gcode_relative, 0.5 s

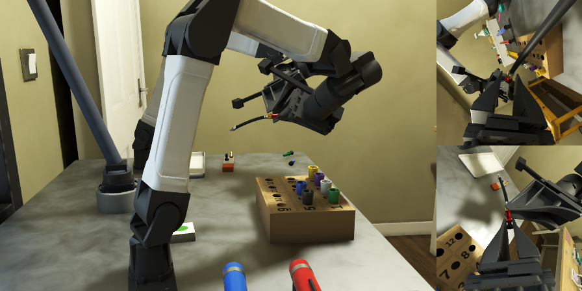R 368 -37 193, -6 87 -50, 50 45 73, 13. L 358 -6 188, -25 -91 -32, 54 13 -83, 27. Camera 65 -876 340, 18 95 -24, 98 -19 -3

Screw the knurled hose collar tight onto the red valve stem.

T1 G91 G1 X-0.3 Y0.3 Z0.6 A0.2 B0.1 C0.1 S2.4
T2 G91 G1 X0.2 Y0.0 Z0.7 A0.2 B0.1 C0.1 S7.7
